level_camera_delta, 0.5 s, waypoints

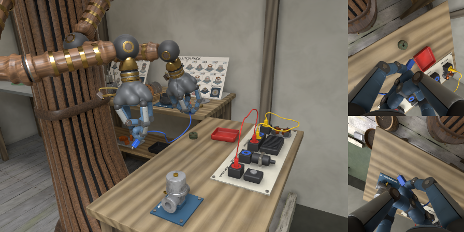R -134 350 798, 6 99 -15, 78 5 63, 0, tips 0 32 117, 10 0 174, 1 -8 151, -10 0 175. L 52 369 1085, 27 93 24, 20 -30 93, 0, tips 0 -32 116, 10 0 174, 0 9 151, -10 0 175. Base. Camera 1323, -2 34 94, 100 5 0

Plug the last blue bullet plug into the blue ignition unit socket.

R618471563517538457500t500502505i480500485m500489490r519500486 L587455517443464495500t500498505i481500486m500513487r520500486
